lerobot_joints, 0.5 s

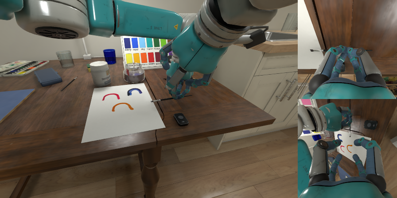R joints 88 26 -86 113 41 -69 -50, 440 59 165, 57 36 -74, -82 32 -47, 46, tips 0 -29 123, 30 0 123, 0 30 123, -30 0 123. L joints 73 12 -64 46 -111 82 34, 566 68 33, 2 0 -100, 98 -20 2, 0, tips 0 5 122, 7 0 123, 0 -8 123, -7 0 123. Torso joints 421. Base. Head 20 33. Camera 161 30 273, 79 28 -54, 34 -94 0
{"right_j1.pos": 88.4, "right_j2.pos": 26.2, "right_j3.pos": -85.8, "right_j4.pos": 112.9, "right_j5.pos": 40.8, "right_j6.pos": -69.0, "right_j7.pos": -49.7, "right_grip.pos": 36, "right_thumb_x.pos": 0.0, "right_thumb_y.pos": -29.4, "right_thumb_z.pos": 123.3, "right_index_x.pos": 30.0, "right_index_y.pos": 0.0, "right_index_z.pos": 123.1, "right_middle_x.pos": 0.0, "right_middle_y.pos": 29.6, "right_middle_z.pos": 123.2, "right_ring_x.pos": -29.6, "right_ring_y.pos": 0.0, "right_ring_z.pos": 123.3, "left_j1.pos": 73.2, "left_j2.pos": 12.2, "left_j3.pos": -64.3, "left_j4.pos": 45.9, "left_j5.pos": -111.1, "left_j6.pos": 82.4, "left_j7.pos": 34.0, "left_grip.pos": 0, "left_thumb_x.pos": 0.0, "left_thumb_y.pos": 5.0, "left_thumb_z.pos": 122.5, "left_index_x.pos": 7.3, "left_index_y.pos": 0.0, "left_index_z.pos": 122.7, "left_middle_x.pos": 0.0, "left_middle_y.pos": -7.8, "left_middle_z.pos": 122.9, "left_ring_x.pos": -6.9, "left_ring_y.pos": 0.0, "left_ring_z.pos": 122.9, "t1.pos": 420.8, "forward.pos": 0.0, "left.pos": 0.0, "turn_left.pos": 0.0, "pan.pos": 19.6, "tilt.pos": 32.9}

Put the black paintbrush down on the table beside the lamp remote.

{"right_j1.pos": 88.4, "right_j2.pos": 26.2, "right_j3.pos": -85.8, "right_j4.pos": 112.9, "right_j5.pos": 40.8, "right_j6.pos": -69.0, "right_j7.pos": -49.7, "right_grip.pos": 36, "right_thumb_x.pos": 0.0, "right_thumb_y.pos": -29.5, "right_thumb_z.pos": 123.3, "right_index_x.pos": 29.7, "right_index_y.pos": 0.0, "right_index_z.pos": 123.0, "right_middle_x.pos": 0.0, "right_middle_y.pos": 30.1, "right_middle_z.pos": 123.8, "right_ring_x.pos": -29.7, "right_ring_y.pos": 0.0, "right_ring_z.pos": 123.3, "left_j1.pos": 72.1, "left_j2.pos": 10.7, "left_j3.pos": -65.0, "left_j4.pos": 42.8, "left_j5.pos": -111.6, "left_j6.pos": 80.1, "left_j7.pos": 32.6, "left_grip.pos": 0, "left_thumb_x.pos": 0.0, "left_thumb_y.pos": -0.9, "left_thumb_z.pos": 119.6, "left_index_x.pos": -2.6, "left_index_y.pos": 0.0, "left_index_z.pos": 117.7, "left_middle_x.pos": 0.0, "left_middle_y.pos": 1.2, "left_middle_z.pos": 117.9, "left_ring_x.pos": 1.9, "left_ring_y.pos": 0.0, "left_ring_z.pos": 118.0, "t1.pos": 420.8, "forward.pos": 0.0, "left.pos": 0.0, "turn_left.pos": 0.0, "pan.pos": 19.6, "tilt.pos": 32.9}
